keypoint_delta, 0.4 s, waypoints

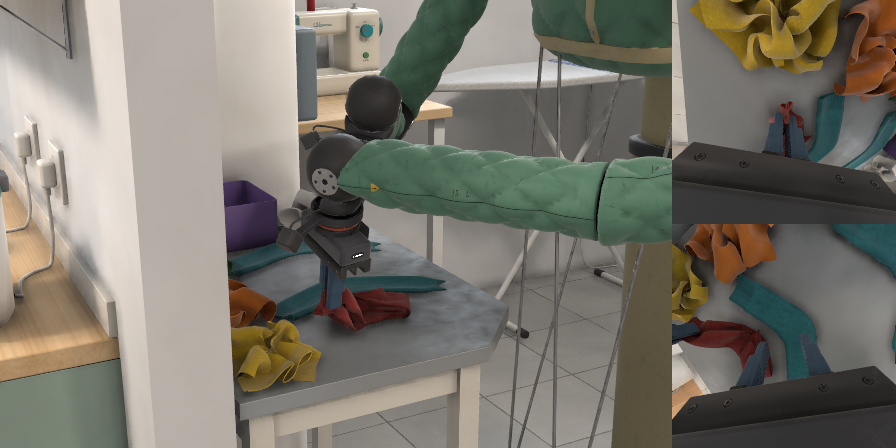R 7 463 1443, -23 96 -15, -16 12 98, 44. L -15 497 1263, -7 96 27, -51 -27 82, 5. Base. Camera 560, 0 30 96, 100 2 0

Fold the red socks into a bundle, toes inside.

R521511491473486488472492478 L475530465524484534518486542 B500500500
